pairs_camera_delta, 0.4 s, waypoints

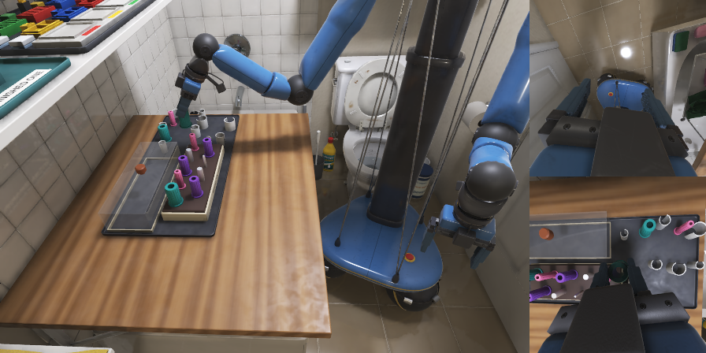R -274 -219 1034, -46 70 54, -11 -66 75, 35. L 426 177 728, 4 75 66, -89 -27 37, 94. Camera 683, -4 -75 -66

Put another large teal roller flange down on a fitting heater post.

R: position x=+18 y=+53 z=-71 rotation rx=-0.5 ry=-6.2 rz=-5.9 grip=-3 | L: position x=+0 y=+0 z=+0 rotation rx=+0.0 ry=-0.1 rz=+0.0
